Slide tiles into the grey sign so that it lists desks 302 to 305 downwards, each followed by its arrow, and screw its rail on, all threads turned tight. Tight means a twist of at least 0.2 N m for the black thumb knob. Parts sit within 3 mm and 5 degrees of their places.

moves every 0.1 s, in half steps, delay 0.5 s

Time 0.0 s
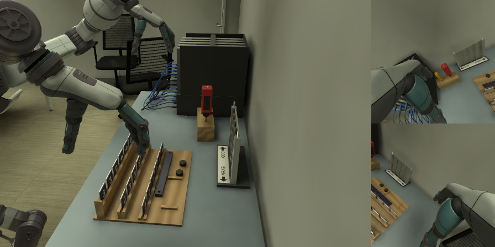C529 R462581371500600500599500511119t521486652i530630654m506630655e353531287 L466575538499600500401499489119t522514652i530370654m506370654e370581603

hold
R500496500 L500496500
R500488500e497490500 L500488500e511504495
R497476500e497476500 L498476499e515502493
R497466500e494464501 L498466499e514492490
R498460499e495458504 L497458500e514484490
R498452499e495456504 L499452502e518482488
R500450500e495454504 L500452500e515478489
R502458501e495456504 L500458500501500498500e509474491
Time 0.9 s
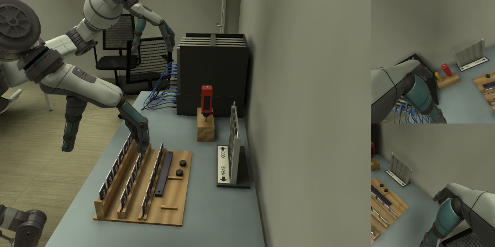C529 R462579371500600500599500511119t521486652i530630654m506630655e353531287 L466573538500600500401500490119t522514652i530370654m506370654e371581603

R500466500e496460502 L501464498e506474495
R500462500e494460501 L500462500e507472493
R500460500500500497500e496460502 L500462500e507472493
R500460500e496460502 L500460500e507470493
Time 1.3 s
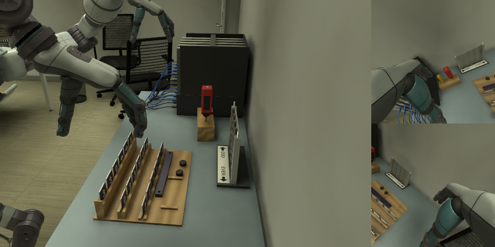C529 R462568371500600500599500511119t521486652i530630654m506630655e351519288 L466562538500600499401500490119t522514652i530370654m506370654e375577600

R500460500e496458502 L500460500e505470493
R500458500e496456502 L500458500e506468492
R500458500e496456502 L500460500e505466493
R500458500e498456503 L500458500e505466493
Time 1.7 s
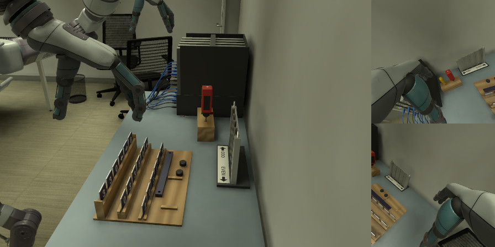C529 R462560371500600500599500511119t521486652i530630654m506630655e351513289 L466555538500600500401500490119t522514652i530370654m506370654e376573599

R500460500e496454502 L500460500e502466494
R500454500e495450504 L498454499e503462492
R500454500e495450504 L498454499e503462492
R500456500e495452504 L500456500e503464492
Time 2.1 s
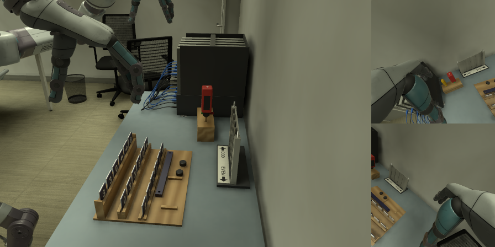C529 R462550371501600500599499511119t521486652i530630654m506630655e350501290 L466544538501600500401501490119t522514652i530370654m506370654e377564597

R500458500e495454504 L500458500e503466492
R500460500e495454504 L500460500e500466493
R500462500e496454502 L500462500e500466493
R500460500e496452502 L500462500e500466493
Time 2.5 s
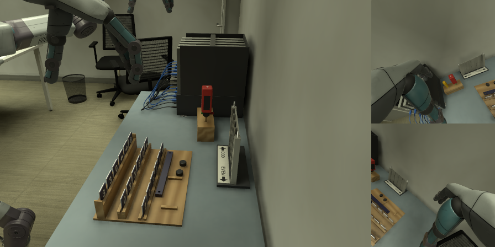C529 R462541371501600500599499511119t521486652i530630654m506630655e349491290 L466535538501600500401501490119t522514652i530370654m506370654e378556596

R500462500e497450505 L500462500e500468490
R500468500e497450505 L502468501e497472490
R503480500502500501500e499452504 L503482500e493478493
Re503470502 L504494501499500502500e500492493
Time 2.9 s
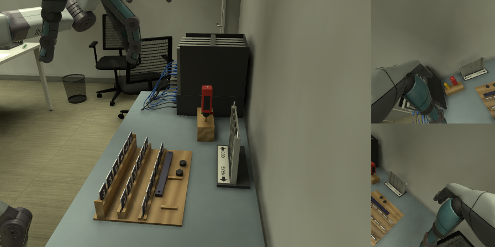C529 R462532371501600500599499511119t521486652i530630654m506630655e348481291 L466526538500600500401500490119t522514652i530370654m506370654e378549594

R504504501499500502500 L504504501e505506493
L503508500
hold
hold
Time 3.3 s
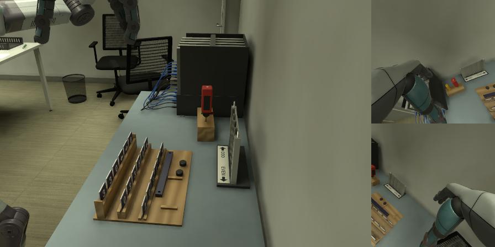C529 R462525371501600500599499511119t521486652i530630654m506630655e348470292 L466519538501600500401501490119t522514652i530370654m506370654e378543592

R496496499
B501500497
B508501484
B517501466
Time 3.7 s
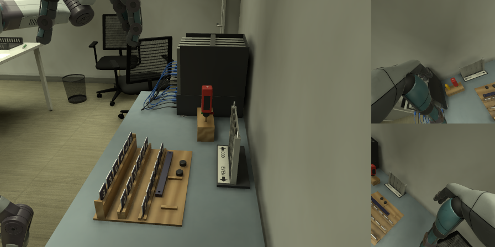C529 R463526371500600500599500511119t521486652i530630654m506630655e348469293 L467521538500600499401499490119t522514652i530370654m506370654e378544592

B524501452
B526501449
B523501456
B514501472
